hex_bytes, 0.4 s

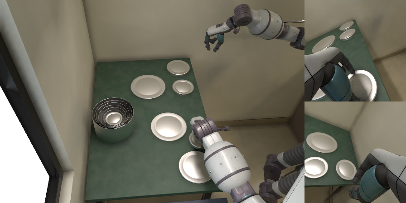R 344 928 1303, -1 100 0, -90 -1 43, 4, tips 21 41 153, 24 75 155, 8 54 93. L 238 1107 815, 13 99 4, 24 1 -97, 51, tips 21 -9 154, 22 -107 156, 8 -55 84. Base. Camera 1141, 0 72 69, 100 0 0

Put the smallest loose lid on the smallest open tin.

800800800800800800F6F8008008008008008008008008008057FB7528028017F2B1680B7C67F38058397F28007F97ED800800800
